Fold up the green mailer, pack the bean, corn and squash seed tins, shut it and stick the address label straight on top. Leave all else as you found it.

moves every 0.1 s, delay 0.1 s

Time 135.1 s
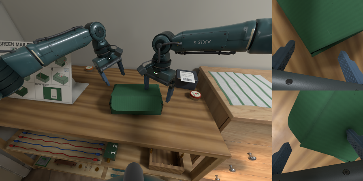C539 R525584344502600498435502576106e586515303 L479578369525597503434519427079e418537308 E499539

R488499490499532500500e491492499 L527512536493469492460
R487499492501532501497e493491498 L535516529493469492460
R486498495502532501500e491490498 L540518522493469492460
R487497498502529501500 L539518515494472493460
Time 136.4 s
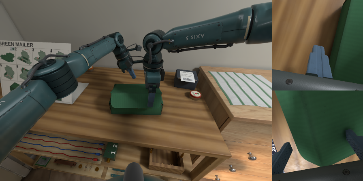C539 R517582340500600500502500600103e579507301 L501587386538592509499510401000e451541312 E499539

R500484509492500500484 L525522489
R499489509497500500500 L525521485
R500498508504500500484 L519512484
R500503508511500500500 L510505489
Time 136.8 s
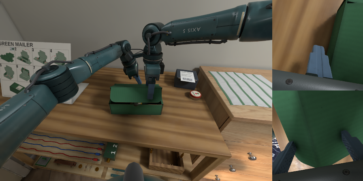C539 R517578344500600495502505600083e577508302 L510594381537592509498510401000e450545312 E499539

R501506507514501499484 L503501497
R501505506513501500500
R500504506511500500484
R500504507508500500500
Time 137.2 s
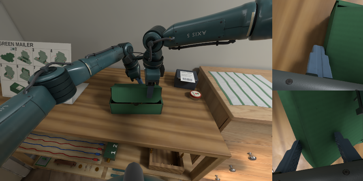C539 R517579347500599514502486599060e578505301 L512595379538592509499510401000e448546312 E499539

R500504506506500500490
R500508503507500500500
R500512499507500499503
R500515496500500500500e498500501
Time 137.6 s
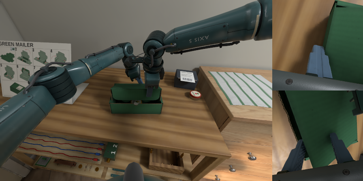C539 R517581348500597526502474597048e579504299 L511595379538592509499511401000e448546312 E499539

R500514494493500500511
R500511494494500500500
R500507495498500500513
R500505493
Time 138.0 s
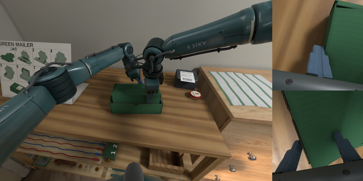C539 R517586346501598522502478598067e578504300 L512595379538592509498510401000e448546312 E499539

R500504493500500500511
R500506492498500500500
R500510493496500500504
R500515493492500500500
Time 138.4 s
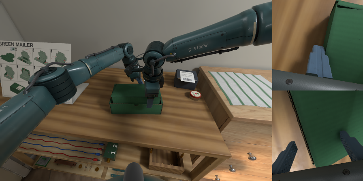C539 R517588343501598521502479598086e579504300 L512595379538592509498510401000e448546312 E499539

R500518494489500500500
R500513496
R500506497497500500500
L500500500
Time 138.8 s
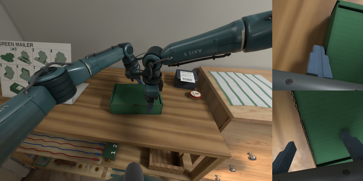C539 R517593341500599512502488599087e578509302 L512595379538592509498510401000e448546312 E499539

hold
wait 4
L501500499
hold
hold
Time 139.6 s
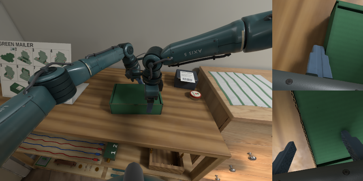C539 R517593341500599512502488599087e578509302 L512595379538592509498510401000e448546312 E499539

hold
R500480499499499504500 L499478504501500501500
R502459500500499507460 L496457506502500502500
R513453505502499509460 L485454497502500503500e486473500
R524461510502499509460 L471466486501500503500e459479498
